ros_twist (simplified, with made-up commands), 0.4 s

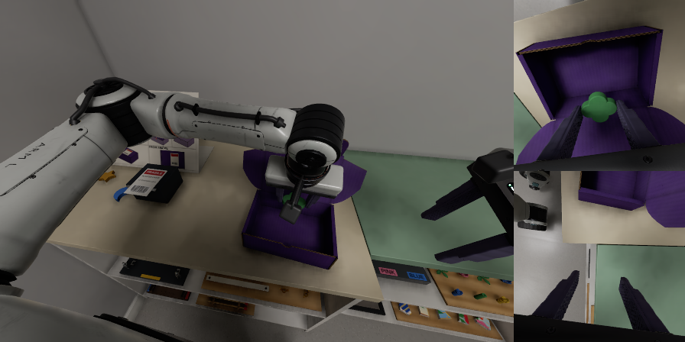R 395 -270 1022, 17 0 -98, 98 0 17, 70. L 446 0 978, 37 0 -93, 0 100 0, 60. Base. Head 15 42. Camera 151 22 1328, 72 19 -67, 26 -97 0

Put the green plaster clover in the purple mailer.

right_twist: {linear: {x: 0.000, y: 0.000, z: 0.000}, angular: {x: 0.00, y: 0.00, z: 0.00}}
right_gripper: {position: 0.070}
left_twist: {linear: {x: -0.001, y: 0.002, z: -0.018}, angular: {x: 0.00, y: 0.00, z: 0.00}}
left_gripper: {position: 0.056}
cmd_vel: {linear: {x: 0.000, y: 0.000}, angular: {z: 0.000}}
head: {pan: 0.00, tilt: 0.00}
